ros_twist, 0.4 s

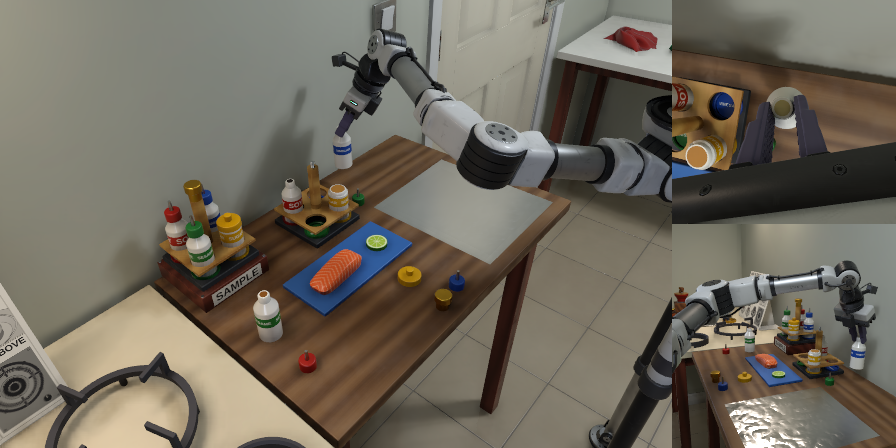R 884 126 161, 45 14 -88, 28 -96 -1, 20. Base. Camera 207 989 735, 50 -61 -62, -79 -61 -5

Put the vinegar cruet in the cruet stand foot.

twist: {linear: {x: -0.006, y: 0.099, z: 0.037}, angular: {x: 0.00, y: -0.01, z: 0.63}}
gripper: {position: 0.010}
cmd_vel: {linear: {x: 0.000, y: 0.000}, angular: {z: 0.000}}
